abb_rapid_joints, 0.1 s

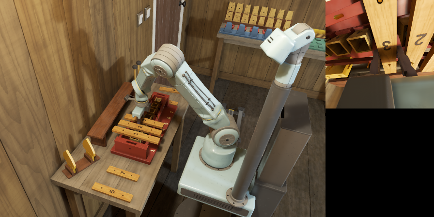R joints -23 36 -42 122 30 43 119, 477 -65 107, 0 -1 -100, -4 100 -1, 33. Torso joints 517. Base. Camera 59 870 979, 24 -75 -62, -94 -35 5
MoveAbsJ [-23.4,36.1,-42.2,121.9,29.5,42.7,119.2], vmax, fine, tool0;
g_MoveTo 33.0;
Set_torso [517.1];
Set_base [0.0,0.0,0.0];

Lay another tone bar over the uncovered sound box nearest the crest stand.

MoveAbsJ [-22.8,36.1,-41.4,122.0,29.8,42.1,119.4], vmax, fine, tool0;
g_MoveTo 25.0;
Set_base [0.0,-0.1,0.0];
